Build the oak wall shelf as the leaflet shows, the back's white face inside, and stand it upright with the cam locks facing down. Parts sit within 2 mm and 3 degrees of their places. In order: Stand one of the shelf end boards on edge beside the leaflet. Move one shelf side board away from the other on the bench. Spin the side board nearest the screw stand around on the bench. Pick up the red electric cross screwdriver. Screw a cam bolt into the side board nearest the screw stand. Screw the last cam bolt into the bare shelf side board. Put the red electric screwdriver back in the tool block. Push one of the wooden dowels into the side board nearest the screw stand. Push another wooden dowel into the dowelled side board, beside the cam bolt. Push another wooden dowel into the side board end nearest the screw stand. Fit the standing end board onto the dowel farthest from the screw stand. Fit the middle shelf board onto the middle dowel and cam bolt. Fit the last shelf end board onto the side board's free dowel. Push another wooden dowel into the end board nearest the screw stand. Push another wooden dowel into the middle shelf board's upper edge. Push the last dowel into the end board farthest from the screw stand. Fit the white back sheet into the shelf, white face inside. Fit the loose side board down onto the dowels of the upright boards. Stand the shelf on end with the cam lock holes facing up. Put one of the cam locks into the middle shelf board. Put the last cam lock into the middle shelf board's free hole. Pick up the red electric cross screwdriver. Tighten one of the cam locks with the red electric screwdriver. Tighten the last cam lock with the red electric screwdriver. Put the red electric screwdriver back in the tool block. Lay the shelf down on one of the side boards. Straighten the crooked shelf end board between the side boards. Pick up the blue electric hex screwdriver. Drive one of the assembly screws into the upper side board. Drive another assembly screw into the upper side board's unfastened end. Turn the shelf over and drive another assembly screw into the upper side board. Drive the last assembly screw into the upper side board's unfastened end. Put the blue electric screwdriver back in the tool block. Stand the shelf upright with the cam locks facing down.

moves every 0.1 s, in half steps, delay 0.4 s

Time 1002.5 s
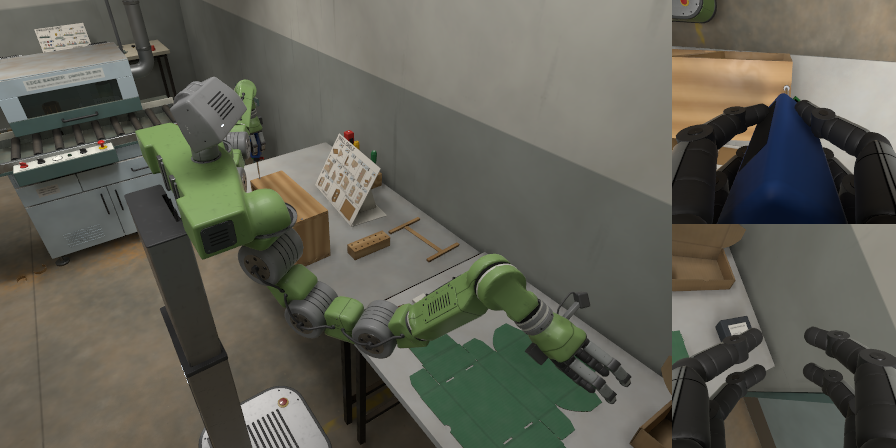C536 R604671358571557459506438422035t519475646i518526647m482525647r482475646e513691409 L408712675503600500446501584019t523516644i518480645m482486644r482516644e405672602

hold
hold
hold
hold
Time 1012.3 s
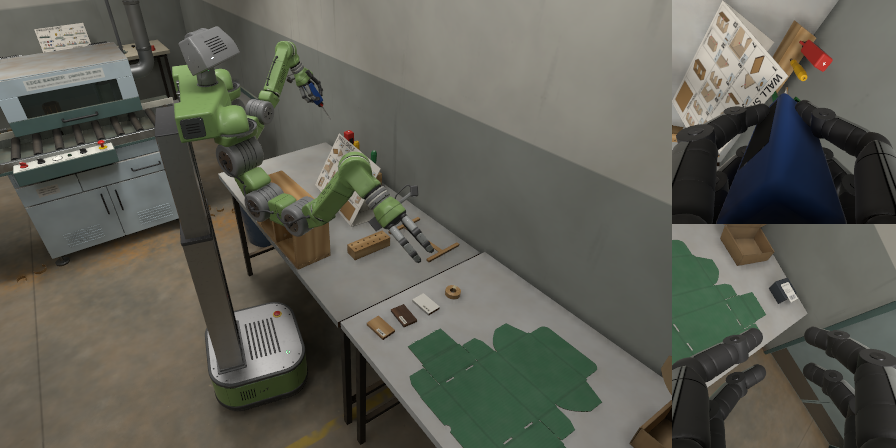C536 R540671450559557443486437423035t519475646i518526647m482525647r482475646e466691518 L472688763547588508540471587019t523516644i518481645m482486644r482516644e412681702

Li498547468m499542468r498456469 B511551486
Li498547468m498542468r498456469 B510547487
Li498547468m498542468r498456469 B509543489
Li498547468m498542468r498456469 B508539490
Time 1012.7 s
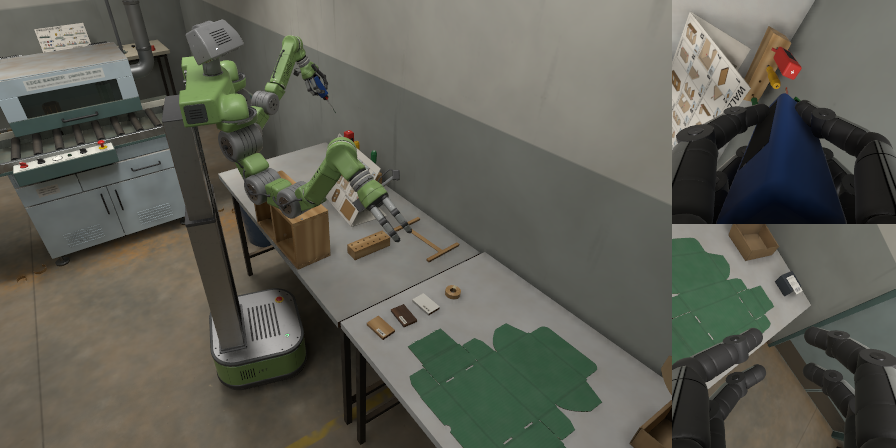C536 R531671469556557440483437424035t519475646i518526647m482525647r482475646e460691541 L477688786548588506544471585019t523516644i518481645m482486644r482516644e415681728

Li498547468m498542468r498456469 B507534491
Li498547468m498542468r498456469 B506529493
Li498547468m498542468r498456469 B505524494
Li498547468m498542468r498456469 B504518495
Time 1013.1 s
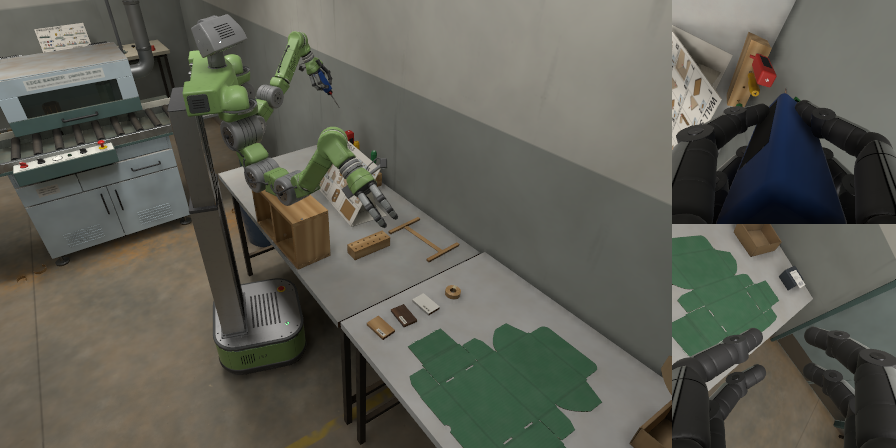C536 R525671484554557438480437425035t519475646i518526647m482525647r482475646e456691559 L482688802548588504547471583019t523516644i518481645m482486644r482516644e418681748

Li498547468m498542468r498456469 B503513496
Li498547468m498542468r498456469 B502508498
Li498547468m498542468r498456469
Li498547468m498542468r498456469
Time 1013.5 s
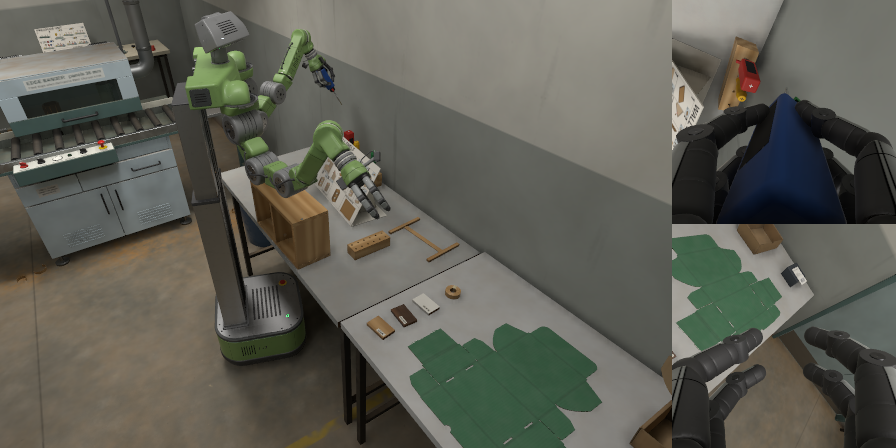C536 R521671494552557437478437425035t519475646i518526647m482525647r482475646e453691571 L486688812548588503549471582019t523516644i518481645m482486644r482516644e420681760

Li498547468m498542468r498456469
Li498547468m498542468r498456469
Li498547468m498542468r498456469
Li498547468m498542468r498456469
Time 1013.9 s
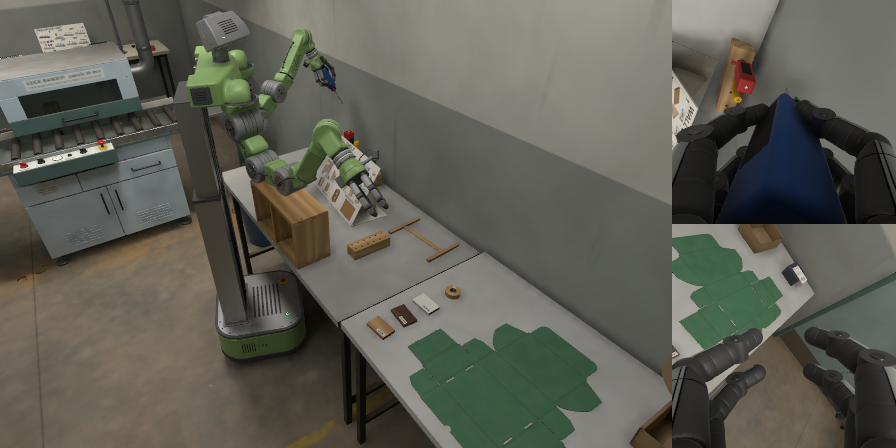C536 R520671496552557437478437425035t519475646i518526647m482525647r482475646e453691574 L487688815548588503549471582019t523516644i518481645m482486644r482516644e421681764

Li498547468m498542468r498456469
Li498547468m498542468r498456469
Li498547468m498542468r498456469
Li498547468m498542468r498456469
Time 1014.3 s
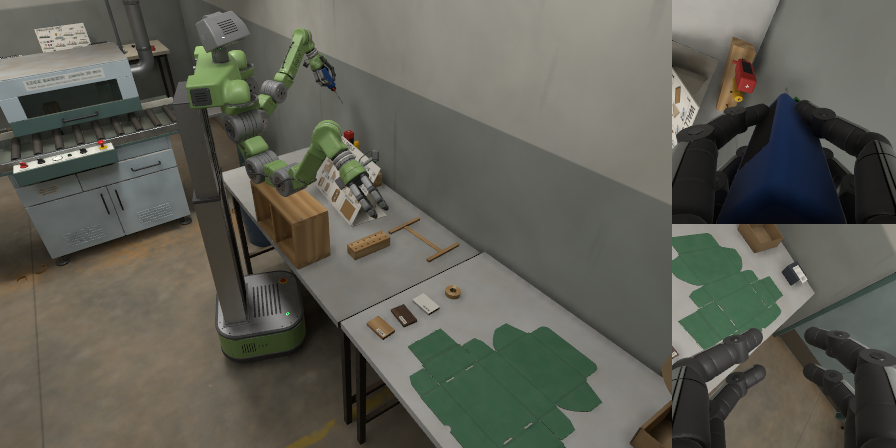C536 R520671495552557437478438425035t519475646i518526647m482525647r482475646e453691574 L487688814548588503549470582019t523516644i518481645m482486644r482516644e421681764

L502498492502502500500i498547468m498542468r498456469
L517504471508512498500i498547468m498542468r498456469
L534510447514522496500i498547468m498542468r498456469
L546516433516528499500i498547468m498542467r498456469
L552520428518532501500i498547468m498542467r498456469
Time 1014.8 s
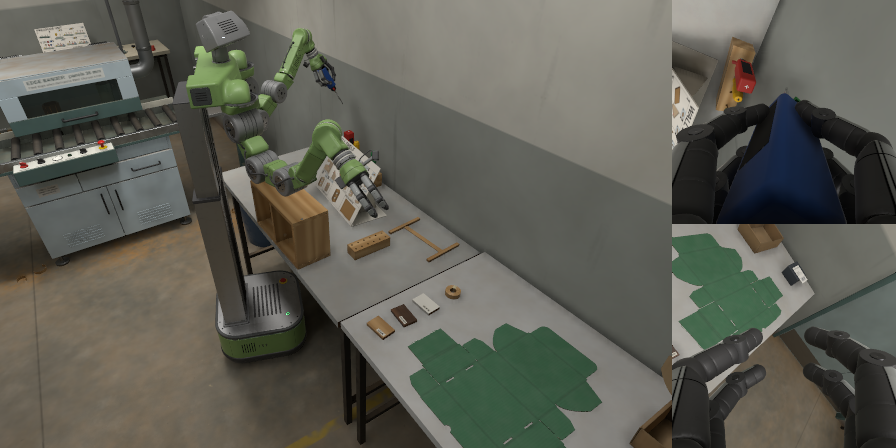C536 R520671495552557437478437425035t519475646i518526647m482525647r482475646e453691574 L487688814548588503549471582019t523516644i518481645m482486644r482516644e421681764

L552524428518534503500i498547468m498542467r498456469
L548526434516530503500i498547468m498542467r498456469
L538522447512524502500i498547468m498542467r498456469
L529522457510520502500i498547468m498542467r498456469
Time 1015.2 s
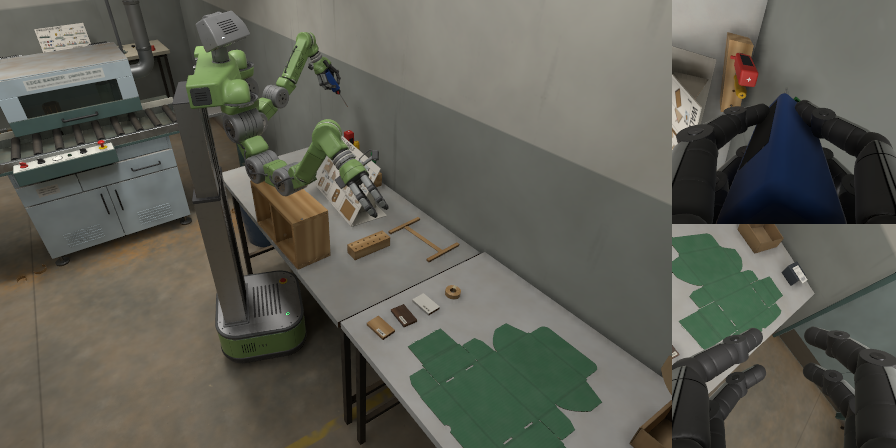C536 R520671495552557437478437425035t519475646i518526647m482525647r482475646e453691574 L494691805549587504560463571019t523516644i518481645m482486644r482516644e424686759

L529524459510520504500i498547468m498542467r498456469
L531530457510522506500i498547468m498542467r498456469
L533532457510522508500i498547468m498542467r498456469
L531536457510520508500i498547468m498542467r498456469
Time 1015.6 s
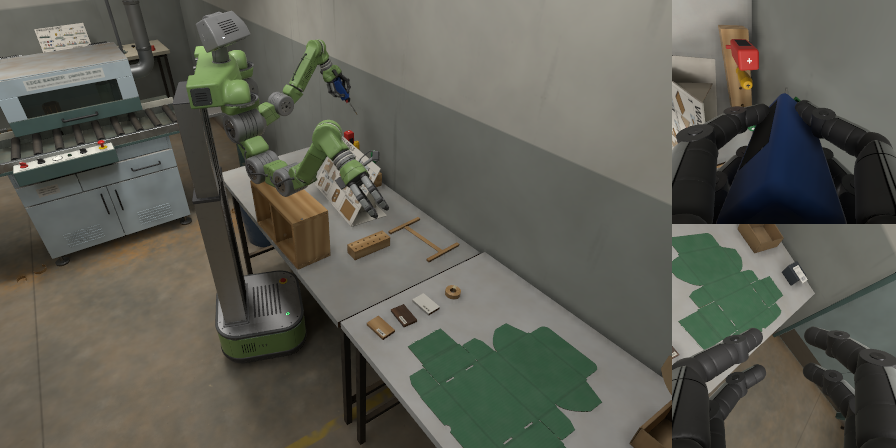C536 R521671495552557437478438425035t519475646i518526647m482525647r482475646e453691574 L505696790548588504574457552019t523516644i518481645m482486644r482516644e429693753

L527534461508518510500i498547468m498542467r498456469
L523538465506518510500i498547468m498542467r498456469
L527552461507522516500i498547468m498542467r498456469
L531566457507524520500i498547468m498542467r498456469
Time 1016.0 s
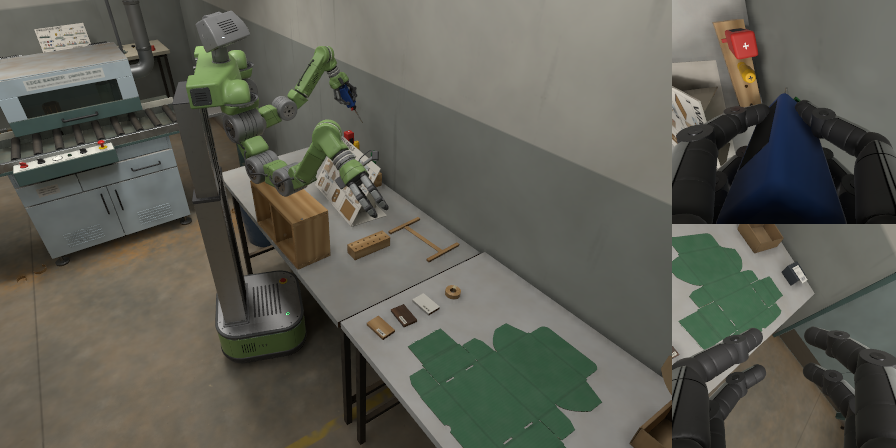C536 R520671495552557437478437425035t519475646i518526647m482525647r482475646e453691574 L512703781544590503583458536019t523516644i518481645m482486644r482516644e434696749

L529560461505520518500i498547468m498542467r498456469
L521552471503516516500i498547468m498542467r498456469
L515550476501514516500i498547468m498542467r498456469
L515556476501514518500i498547468m498542467r498456469
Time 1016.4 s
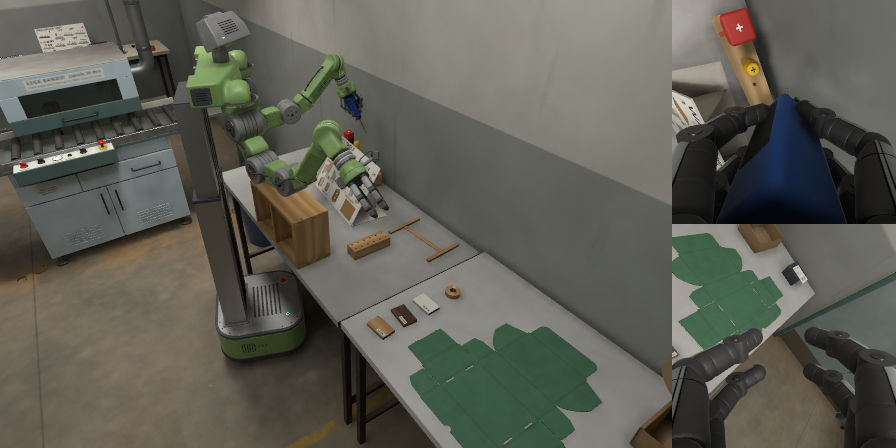C536 R520671495552557437478438425035t519475646i518526647m482525647r482475646e453691574 L518713772536593502591465521019t523516644i518481645m482486644r482516644e439699745

L517570473499518524500i498547468m498542467r498456469
L519580469499518528500i498547468m498542467r498456469
L515576464499518526500i498547468m498542467r498456469
L509560466499514520500i498547468m498542467r498456469
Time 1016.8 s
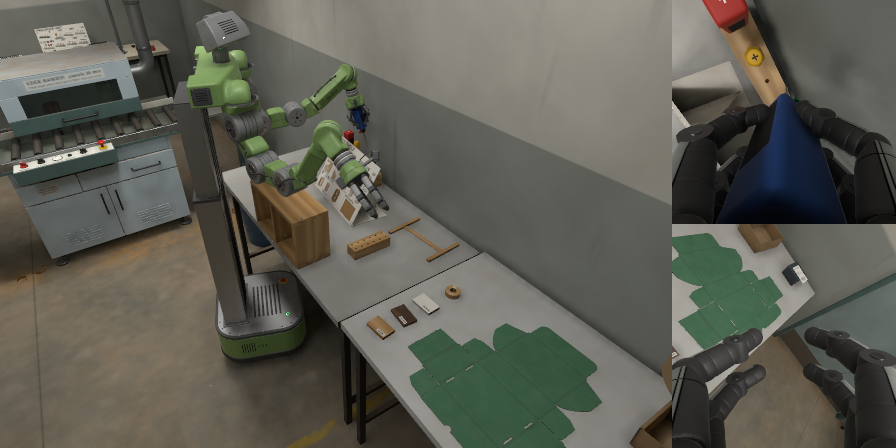C536 R521671495552557437478438425035t519475646i518526647m482525647r482475646e453691574 L524726765522597501597477507019t523516644i518481645m482486644r482516644e445701742

L501530480500508510500i498547468m498542467r498456469
Li498547468m498542467r498456469
Li498547468m498542467r498456469
Li498547468m498542467r498456469
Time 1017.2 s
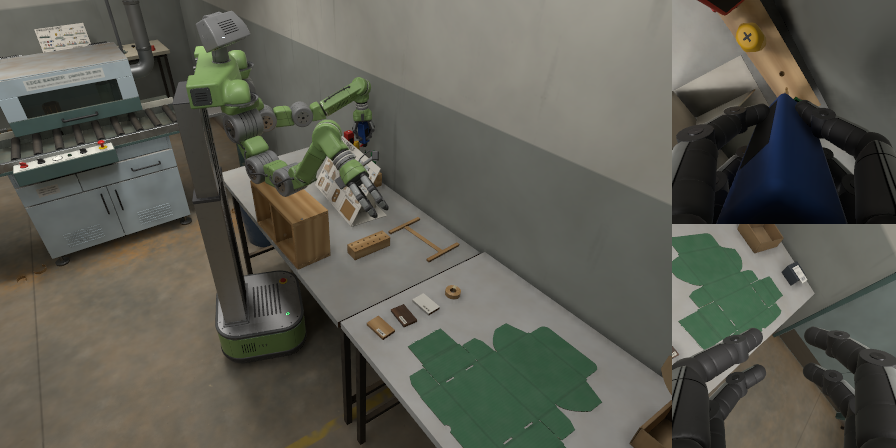C536 R520671495552557437478437425035t519475646i518526647m482525647r482475646e453691574 L528743758503600499600497494019t523516644i518481645m482486644r482516644e453700740

Li498547468m498542467r498456469
Li498547468m498542467r498456469
L500498500i498547468m498542467r498456469
Li498547469m498542467r498456469
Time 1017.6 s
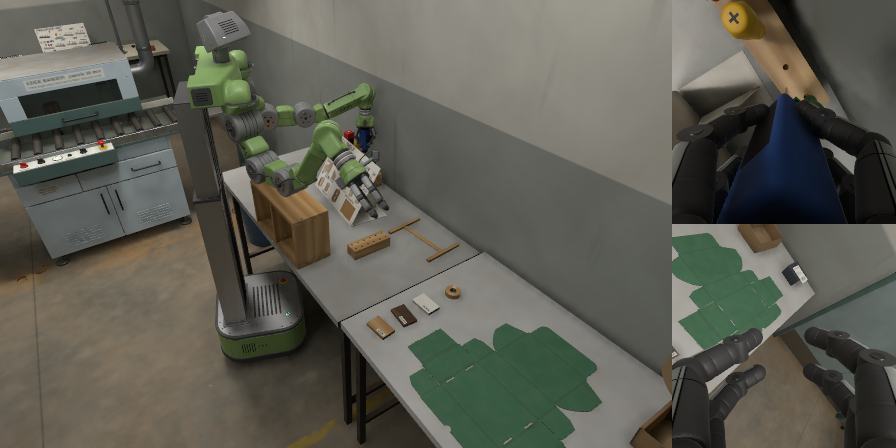C536 R520671495552557437478438425035t519475646i518526647m482525647r482475646e453691574 L528747756498600499600502491019t523516644i518481645m482486644r482516644e455700738

L498496502i498547469m498542467r498456469
Li498547468m498542467r498456469
Li498547468m498542467r498456469
Li497547469m498542467r498456469
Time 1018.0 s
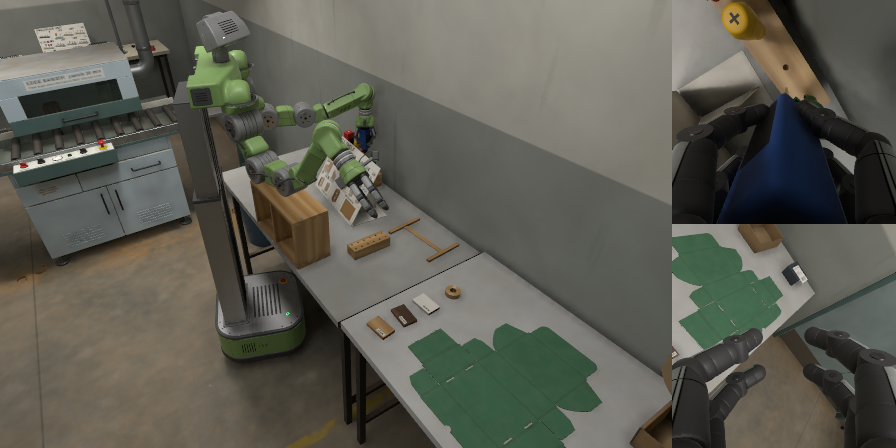C536 R520671495552557437478438425035t519475646i518526647m482525647r482475646e453691574 L528747756498600499600502491019t523516644i518481645m482486644r482516644e455700738

L498500506i497547469m498542467r498456469
L498502514i497547469m498542467r497456469
L497504522i497547469m498542467r497456469
L497506524i497547469m498542467r497456469
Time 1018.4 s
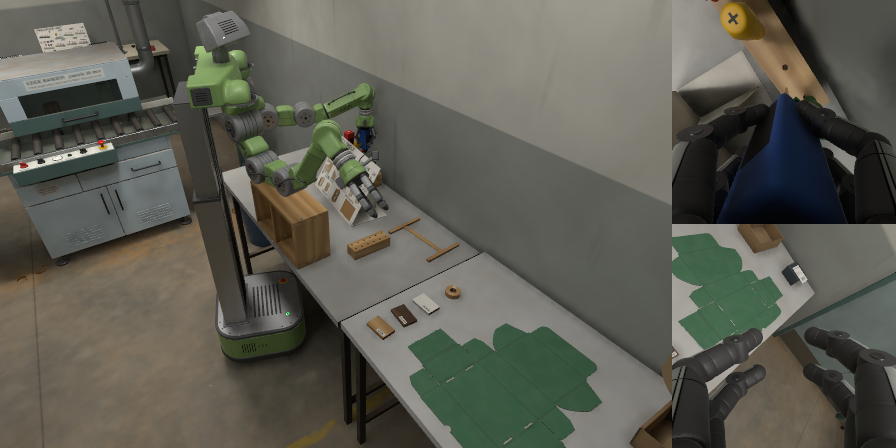C536 R520671495552557437478438425035t519475646i518526647m482525647r482475646e453691574 L528747756498600499600502491019t523516644i518481645m482486644r482516644e456700739

L495506522498498500500i497547469m498542467r497456469
L495506520i497547469m498542467r497456469
L497506520500500500500i497547469m497542467r497456469
Re502498500 L497504520t496469481i497547469m497542467r497456469e510504510
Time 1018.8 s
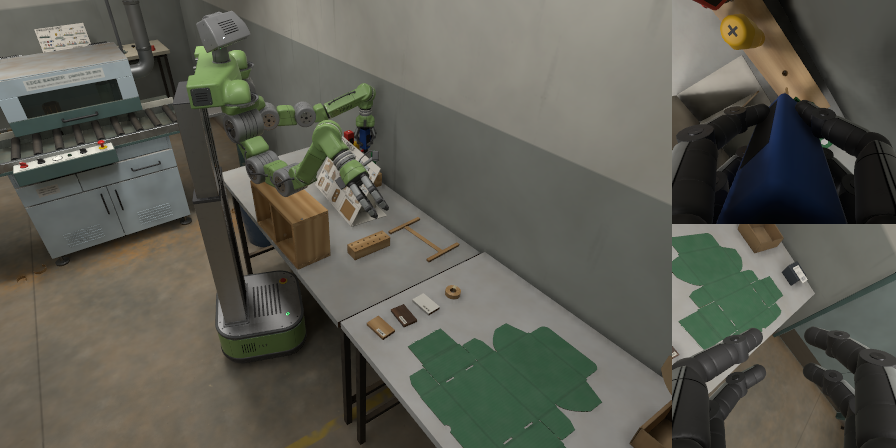C536 R520671495552557437478438425035t519475646i518526647m482525647r482475646e453691574 L528749759498600499600502491019t523516644i518481645m482486644r482516644e456700740

L495502516i497547469m497542467r497456469
L496500508500500500500i497547469m497542467r497456469
L498496502i497547469m497542467r497456469
Li497547469m497542467r497456469
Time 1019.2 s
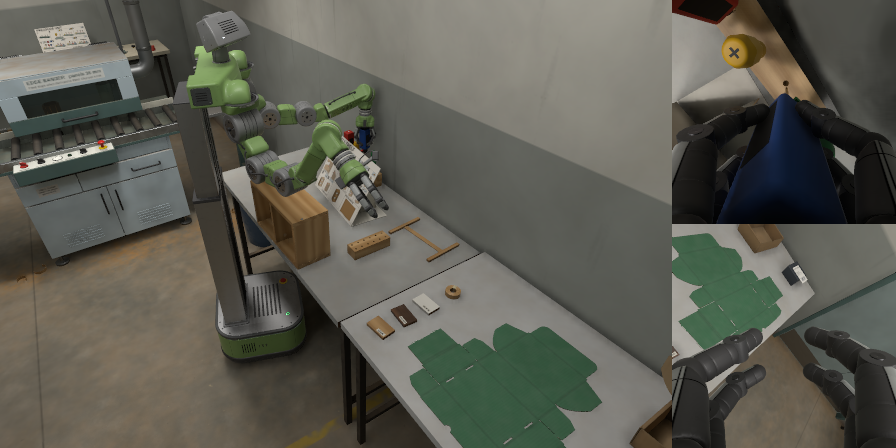C536 R520671495552557437478438425035t519475646i518526647m482525647r482475646e453691574 L528751763498600498600502491019t523516644i518481645m482486644r482516644e456701742

Li497547469m497542467r497456469
Li497547469m497542467r497456469
Li497547469m497542467r497456469
L496496500i497547469m497542467r497456469
Li497547469m497542467r497456469
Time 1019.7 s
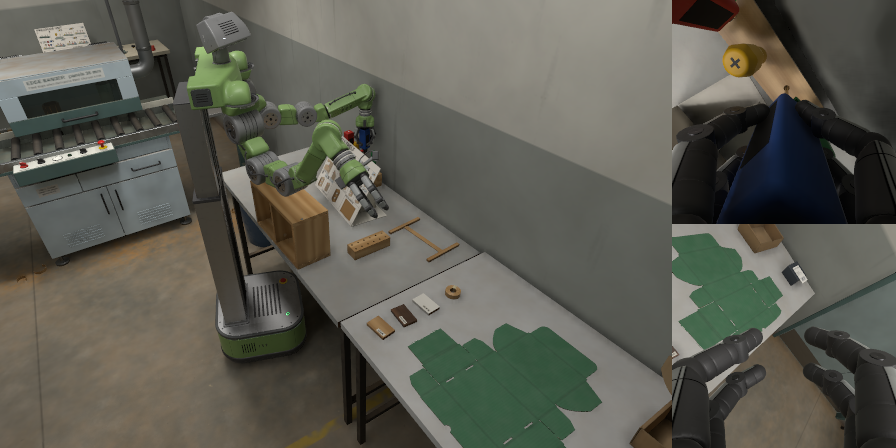C536 R520671495552557437478438425035t519475646i518526647m482525647r482475646e453691574 L528751764498600498600502491019t523516644i518481645m482486644r482516644e457701743

Li497547469m497542467r497456469
L496496502i497547469m497542467r497456469
Li497547469m497542467r497456469
Li497547469m497542467r497456469
L496502500i497547469m497542467r497456469
L496508500i497547469m497542467r497456469
L498510502500502502500i497547469m497542467r497456469
L498510502i497547469m497542467r497456469
L498520502i497547469m497542467r497456469e498498500
L496530500i497547469m497542467r497456469
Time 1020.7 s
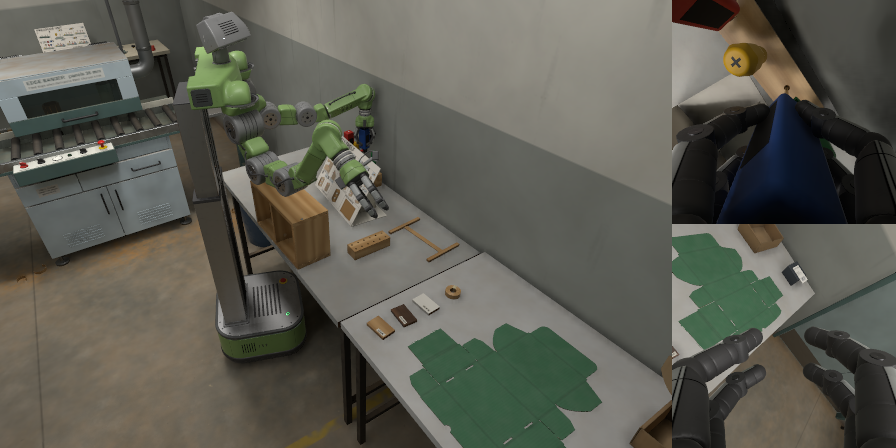C536 R520671495552557437478438425035t519475646i518526647m482525647r482475646e453691574 L528752764498600498600502491019t523516644i518481645m482486644r482516644e456702743

L496534502i497547469m497542467r497456469
L496538502i497547469m497542467r497456469
L496538502i497547469m497542467r497456469
L496534502i497547469m497542467r497456469
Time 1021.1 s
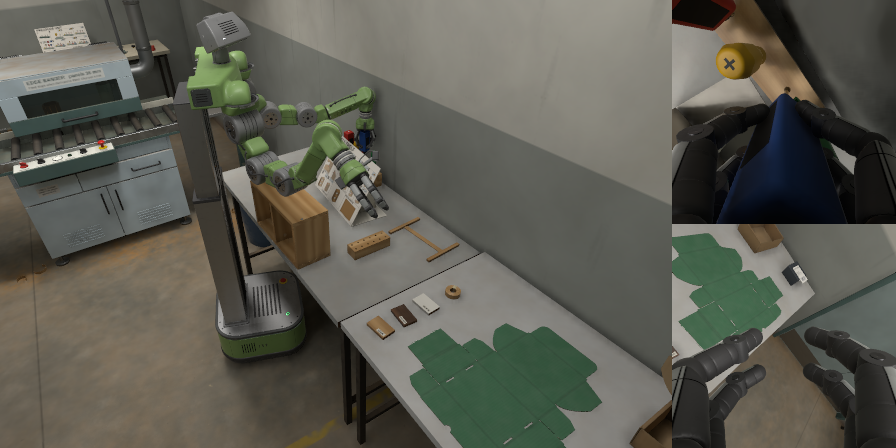C536 R520671495552557437478438425035t519475646i518526647m482525647r482475646e453691574 L528756764497600498599503491019t523516644i518481645m482486644r482516644e457702743

L496524502i497547469m497542467r497456469
L496514502i497547469m497542467r497456469
Li497547469m497542467r497456469
Li497547469m497542467r497456469
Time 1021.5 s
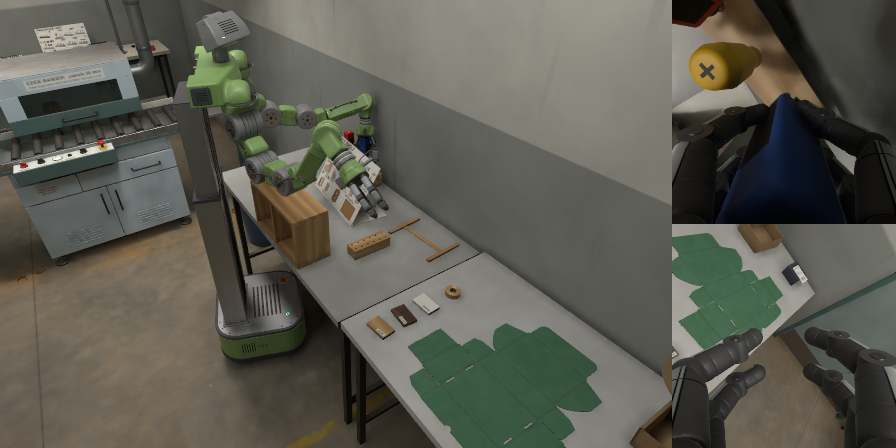C536 R520671495552557437478438425035t519475646i518526647m482525647r482475646e453691574 L528764764497600498599503490019t523516644i518481645m482486644r482516644e456705743

Li497547469m497542467r497456469
Li497547469m497542467r497456469
L496498502t498478489i498534483m498531481r498468483
L496498502500500500500t499495498i499509497m499508497r499492497
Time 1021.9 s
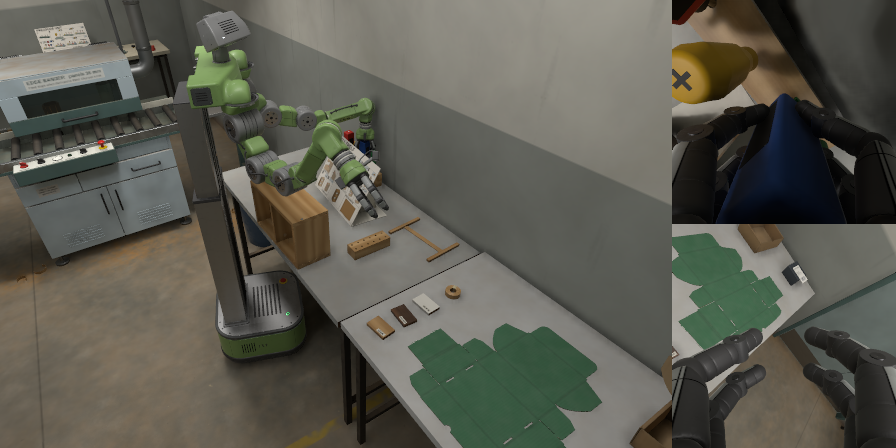C536 R520671495552557437478438425035t519475646i518526647m482525647r482475646e453691574 L528768764497600498600503491019t523516644i518481645m482486644r482516644e456706743

Lt500501500i500500501m500499500r500501500
Lt499501500i500499500m500498500r500501500
L496498500t499501500i500499500m500498500r500501500
Lt499501500i500498500m500498500r500502500
Lt498508501i500493500m500490501r500508501
Lt497513501i500489500m500484501r500513501
Lt497515501m500485501r500514501
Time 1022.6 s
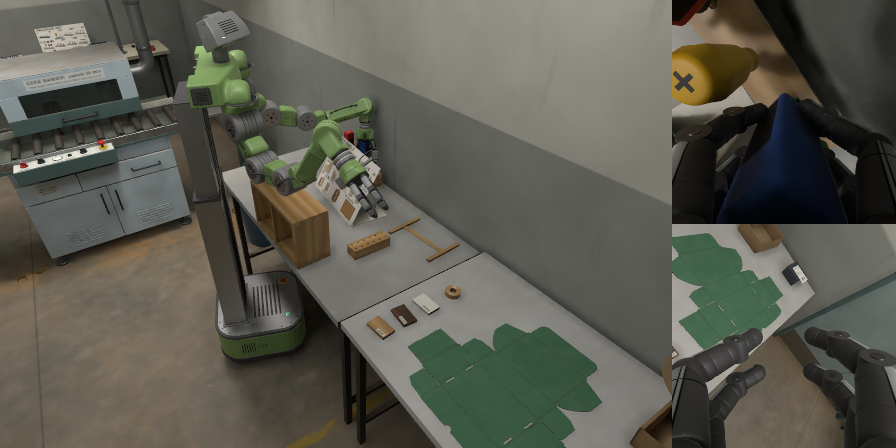C536 R520671495552557437478438425035t519475646i518526647m482525647r482475646e453691574 L528768764497600498600503491024t524518644i518479646m482485645r482518645e456706743

Lt497506501i500496500m500492501r500507501
Lm500498501r500502501
hold
Lt499500501r500499500
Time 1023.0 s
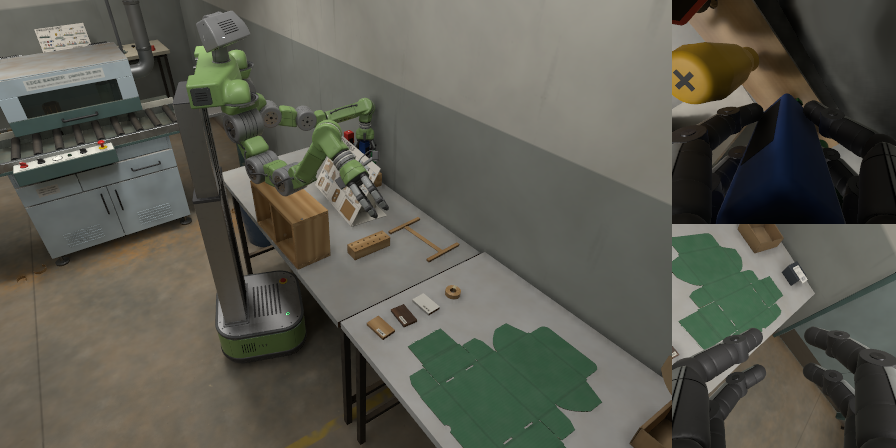C536 R520671495552557437478438425035t519475646i518526647m482525647r482475646e453691574 L528768764497600498600503491038t522526645i518472646m482476646r482525646e456706743

hold
hold
R475516515504494492500t500497500i500502499m500503499r500497500 L496470502
R455534529508486486500 L496440502
R451536528510486486500i500502500m500502500r500498500 L496422500
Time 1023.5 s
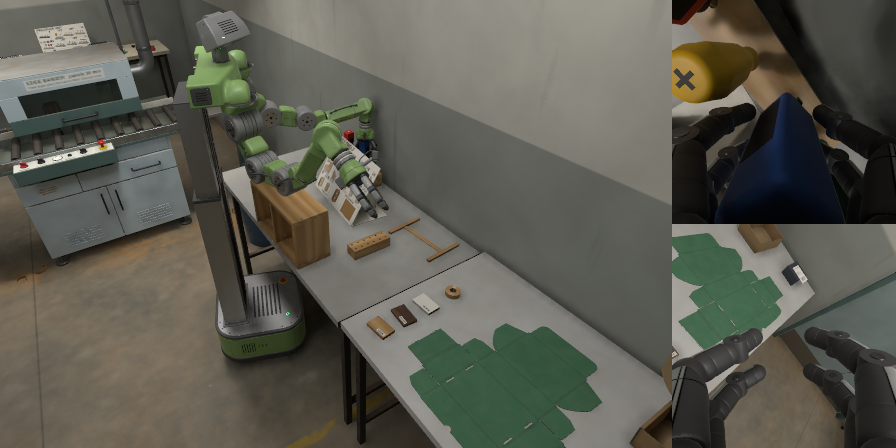C536 R520671495552557437478438425035t519475646i518526647m482525647r482475646e453691574 L528768764497600498600503491048t518532647i518468646m482468647r482532647e456707743

R457530525508486486500 L496416500t500500499
R457540529511484484500 L496416500498498498500
R453554536513482482500 L496420500500496496500
R451560542515480482500 L490426500500488490500
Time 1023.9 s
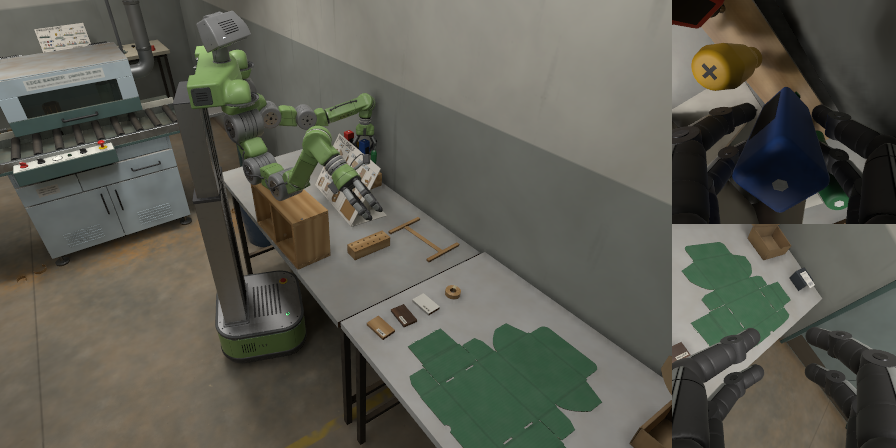C536 R515676498559556442479442422039t519472646i518527646m482527646r482472646e448696575 L528760764497600498600503490047t518532647i518468646m482468647r482532647e456705743

R451560542515482482500 L486430498501484484500
R459550535513484484500 L484440497501484482500
R469542529508488486500 L486450498501486484500
R475546531508488488500 L488454500498486488500
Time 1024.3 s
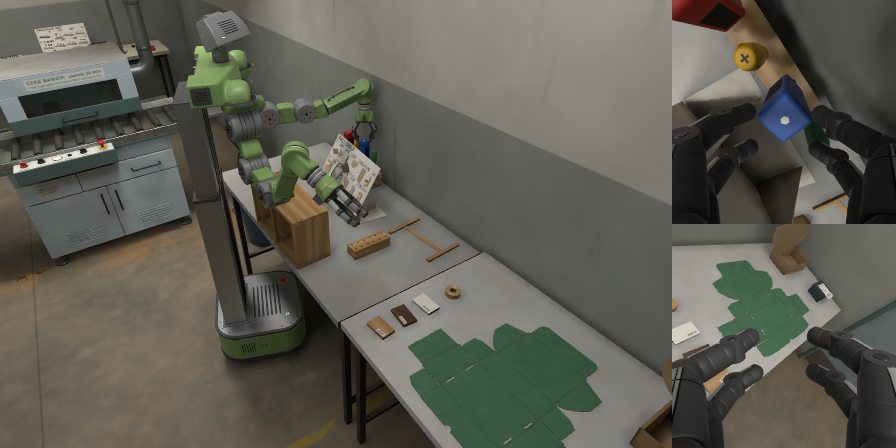C536 R506686505572553454482450415040t519472646i518528647m482528647r482472646e437707579 L528743764500600498600500493047t518531646i518468646m482468647r482532647e456698743

R477550533510488488500 L492452500498484488500
R483532523508490492500e483516519 L492442502499482482500e484498497
L490430504501478478500e480500497
L490430504501478480500
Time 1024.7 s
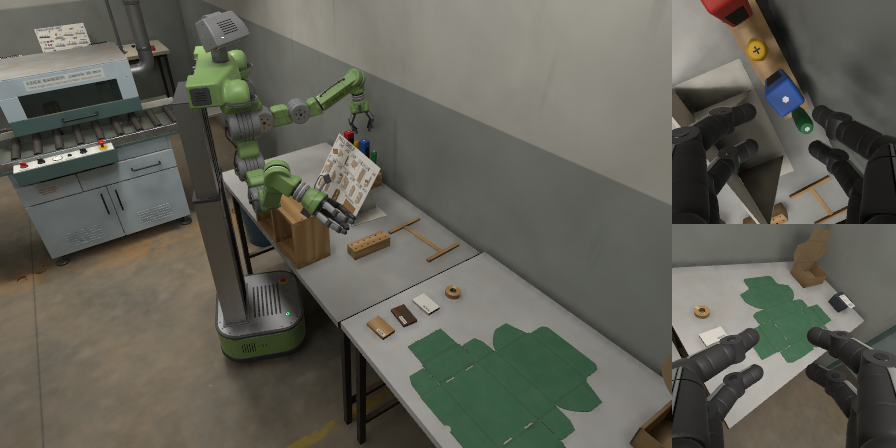C536 R499696513581547466486459410040t519472646i518528647m482528647r482472646e426717586 L525730763513599500599487505047t518531646i518468646m482468647r482532647e450697741

L492444504499482484500
R498500500 L496468504498490492500
hold
hold
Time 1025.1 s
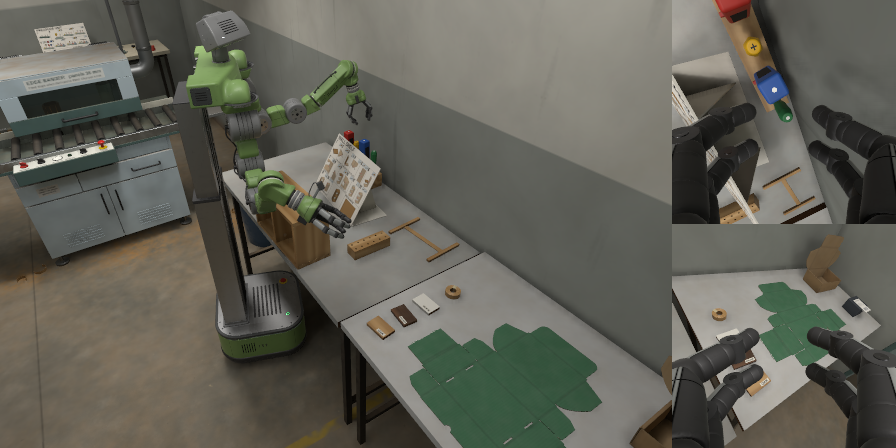C536 R497702517585545473489464407040t519472646i518528647m482528647r482472646e422721590 L525719763525597502595475517047t518531646i518468646m482468647r482532647e445696741

L498500502500500500500
hold
hold
R496498504
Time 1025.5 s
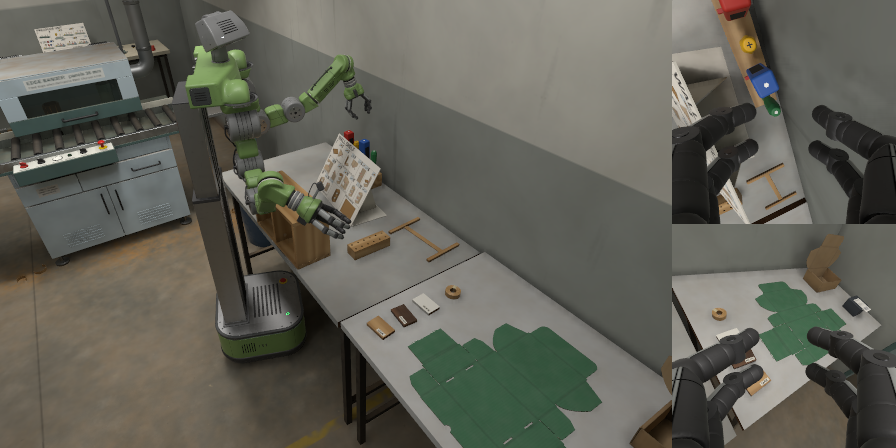C536 R497702516585545473490464407040t519472646i518528647m482528647r482472646e422721590 L524711764532595504592468525047t518531646i518468646m482468647r482532647e444695741

hold
R498498504
hold
hold
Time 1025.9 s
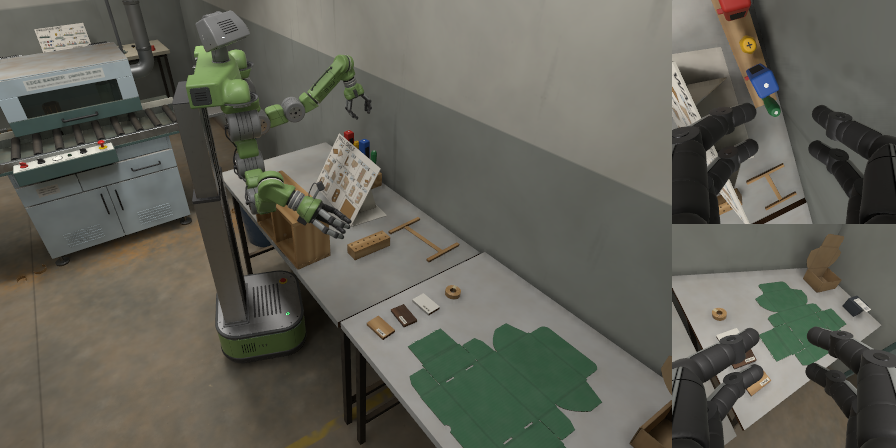C536 R497702516585545473490464407040t519472646i518528647m482528647r482472646e422721590 L524711764532595504591468525047t518531646i518468646m482468647r482532647e444695741

hold
B498501501
B493504504
L496500502 B484509508
B475514513
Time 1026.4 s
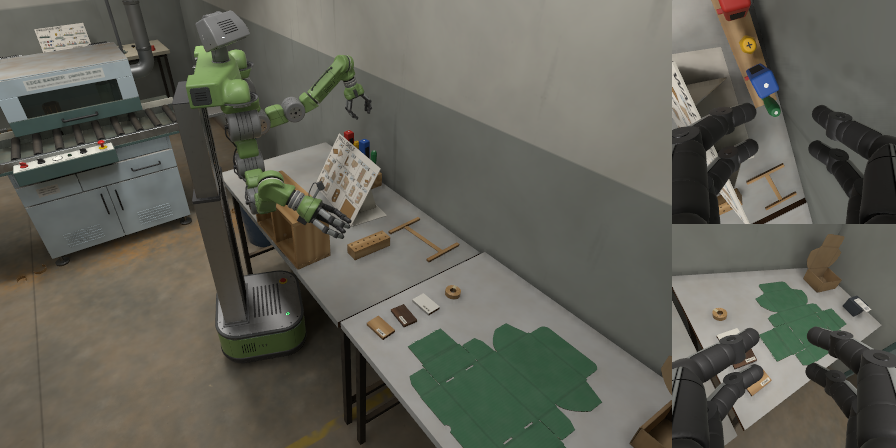C536 R497702517585545473490464407040t519472646i518528647m482528647r482472646e422721591 L524711764532595504592468525047t518531646i518468646m482468647r482532647e444695741

B468518517
R486490506 B461521521
B454525524
B449527527
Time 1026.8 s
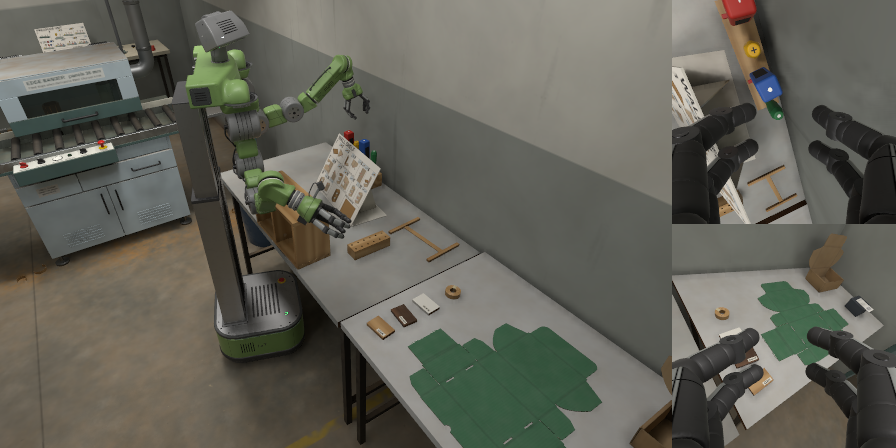C536 R496703519585546474491464407040t519472646i518528647m482528647r482472646e419721592 L521712766531595505591469526047t518531646i518468646m482468647r482532647e439695742

B445529529
B442531531
B439533532
B438532532
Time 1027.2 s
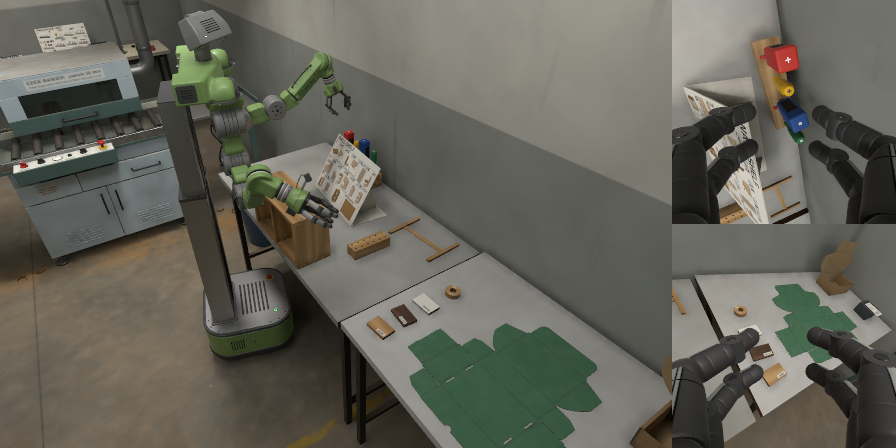C536 R486702532587545479496464407040t519472646i518528647m482528647r482472646e406721601 L496712781531595506589469532047t518531646i518468646m482468647r482532647e417695752

B439532532
B441532531
B443530530
B447528528
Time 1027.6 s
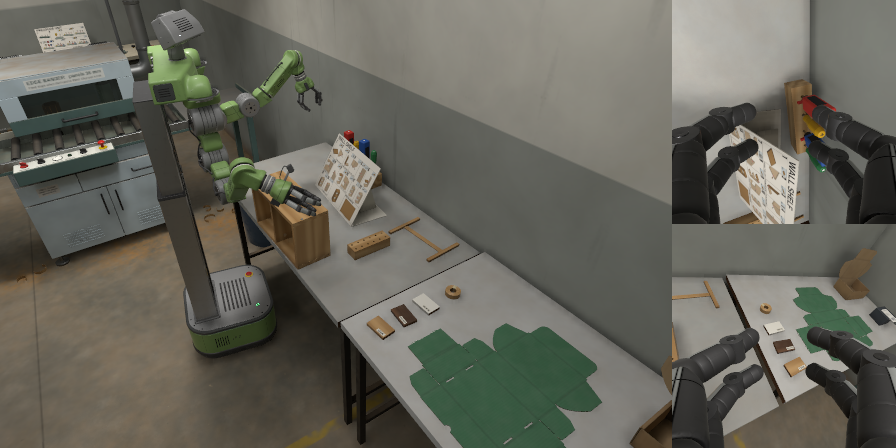C536 R472702551588545487505464407040t519472646i518528647m482528647r482472646e386721611 L459712799530595509586469540047t518531646i518468646m482468647r482532647e383695763

B453525525
B458523522
B465519519
B472515515
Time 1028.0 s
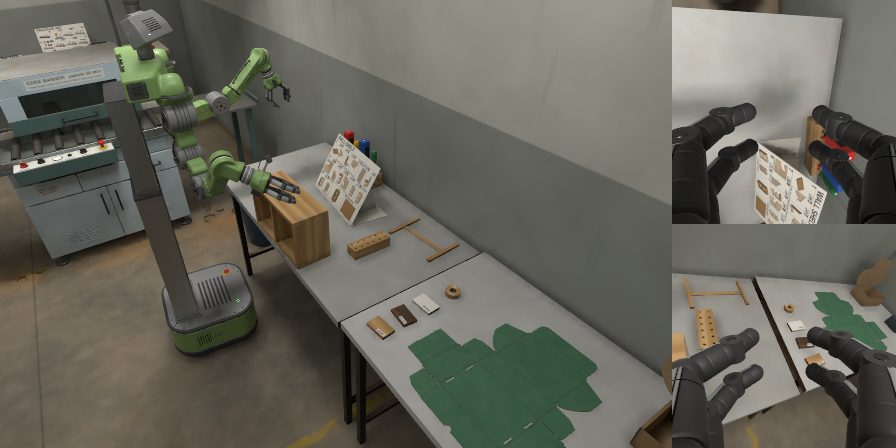C536 R454702568589545495513464408040t519472646i518528647m482528647r482472646e363721620 L418712814530595512582468548047t518531646i518468646m482468647r482532647e346695771

B481511510
B489507506
hold
hold
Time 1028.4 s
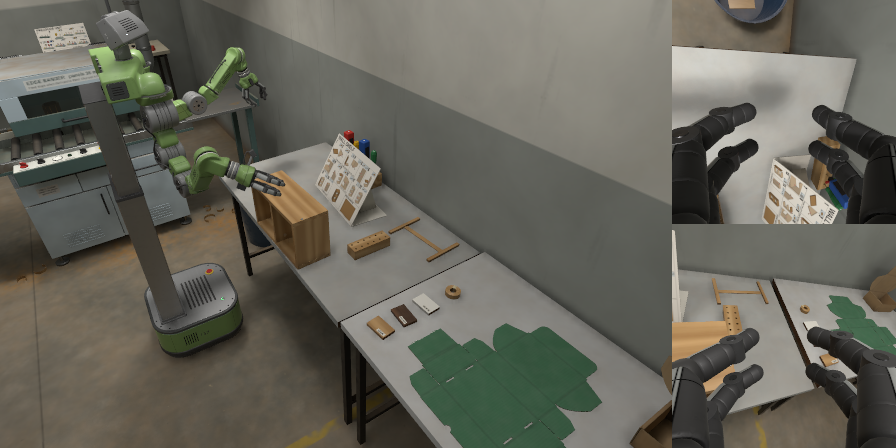C536 R441702580589545501520464409040t519472646i518528647m482528647r482472646e347721626 L388711822529595514579468553047t518531646i518468646m482468647r482532647e320695775

hold
hold
hold
hold
